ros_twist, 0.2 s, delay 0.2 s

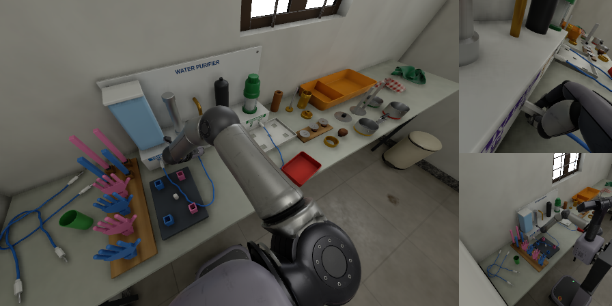R 593 -113 25, 46 -1 -89, -2 -100 0, 0, tips 7 38 100, 15 40 102, 5 39 51, -9 37 47. Base. Head -29 53. Camera 112 -38 624, 53 -29 -80, -48 -87 0

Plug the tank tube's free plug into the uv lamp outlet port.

twist: {linear: {x: 0.006, y: 0.002, z: 0.005}, angular: {x: 0.00, y: 0.00, z: 0.00}}
gripper: {position: 0.000}
thumb: {thumb_x: 0.000, thumb_y: 0.000, thumb_z: 0.000}
index: {index_x: 0.000, index_y: 0.000, index_z: 0.000}
middle: {middle_x: 0.000, middle_y: 0.000, middle_z: 0.000}
ring: {ring_x: 0.000, ring_y: 0.000, ring_z: 0.000}
cmd_vel: {linear: {x: 0.000, y: 0.000}, angular: {z: 0.00}}
head: {pan: 0.00, tilt: 0.00}
